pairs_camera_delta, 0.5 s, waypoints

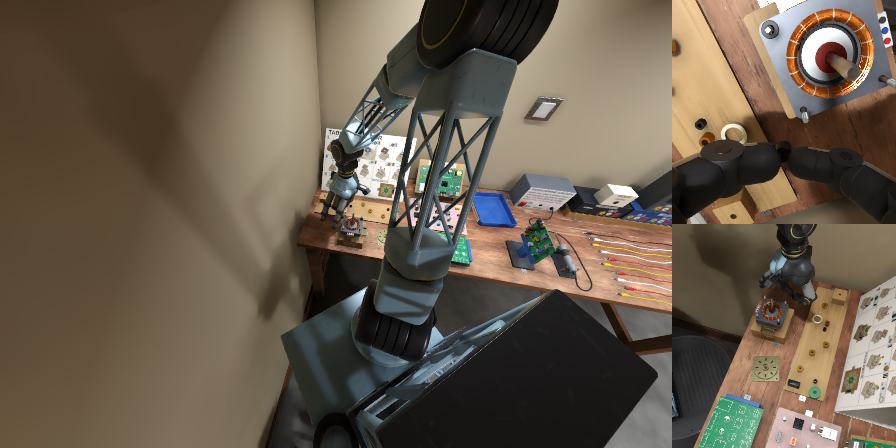R 36 -75 942, 0 60 80, -61 63 -47, 4, tips 0 -15 158, 30 104 172, 0 13 160, -30 104 172. Base. Camera 836, 0 -60 -80

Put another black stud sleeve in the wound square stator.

position x=+5 y=+20 z=-15 rotation rx=-0.5 ry=+2.4 rz=+3.2 grip=-4 thumb thumb_x=+0 thumb_y=+3 thumb_z=-1 index index_x=+0 index_y=-3 index_z=+1 middle middle_x=+0 middle_y=-4 middle_z=-2 ring ring_x=+0 ring_y=-3 ring_z=+1 | base forward=+0 left=+0 turn_left=+0.0
